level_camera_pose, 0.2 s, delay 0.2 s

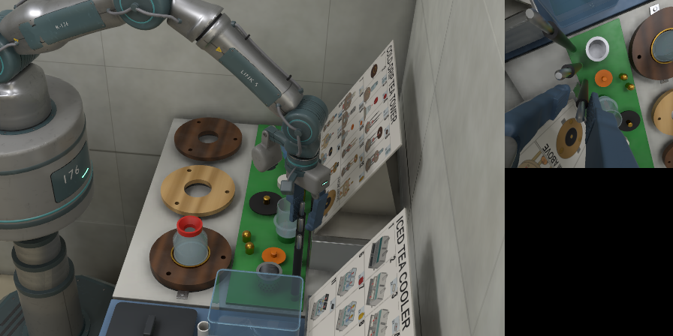R 116 1062 1163, 0 100 0, -73 0 69, 32. Base. Camera 1213, 1 63 78, 100 -2 0
R529766541500600500427500569032 B500500500

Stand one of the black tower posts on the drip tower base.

R530768540500600500427500569032
